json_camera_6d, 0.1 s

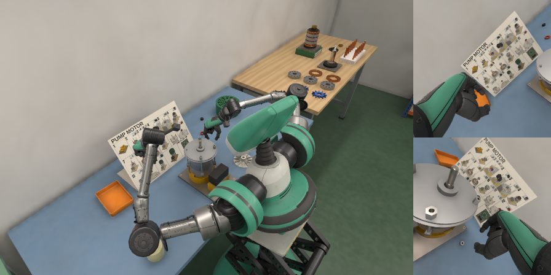R 28 1 1355, 4 75 66, -98 -11 18, 15, tips 15 26 124, 15 68 125, 6 44 75, -10 40 66, -21 39 60. L -224 84 1061, 3 75 66, 63 50 -60, 14, tips 15 -27 124, 15 -68 126, 6 -44 74, -10 -40 66, -21 -40 59. Base. Camera 1056, -3 -75 -66
{"right": {"position": [0.028, 0.001, 1.355], "rotation": [-0.202, 0.655, -0.728, -0.979, -0.106, 0.176], "gripper": 0.015, "thumb": [0.015, 0.026, 0.124], "index": [0.015, 0.068, 0.125], "middle": [0.006, 0.044, 0.075], "ring": [-0.010, 0.040, 0.066], "little": [-0.021, 0.039, 0.060]}, "left": {"position": [-0.224, 0.084, 1.061], "rotation": [0.776, -0.435, 0.457, 0.630, 0.497, -0.596], "gripper": 0.014, "thumb": [0.015, -0.027, 0.124], "index": [0.015, -0.068, 0.126], "middle": [0.006, -0.044, 0.074], "ring": [-0.010, -0.040, 0.066], "little": [-0.021, -0.040, 0.059]}, "base": [0.000, 0.000, 0.000]}

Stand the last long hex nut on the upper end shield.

{"right": {"position": [0.031, 0.042, 1.392], "rotation": [-0.205, 0.655, -0.728, -0.978, -0.111, 0.176], "gripper": 0.015, "thumb": [0.015, 0.026, 0.124], "index": [0.015, 0.067, 0.125], "middle": [0.006, 0.044, 0.075], "ring": [-0.010, 0.040, 0.066], "little": [-0.021, 0.039, 0.060]}, "left": {"position": [-0.224, 0.084, 1.061], "rotation": [0.776, -0.435, 0.457, 0.630, 0.497, -0.596], "gripper": 0.014, "thumb": [0.015, -0.026, 0.124], "index": [0.015, -0.067, 0.126], "middle": [0.006, -0.044, 0.074], "ring": [-0.010, -0.040, 0.066], "little": [-0.021, -0.040, 0.059]}, "base": [0.000, 0.000, 0.000]}
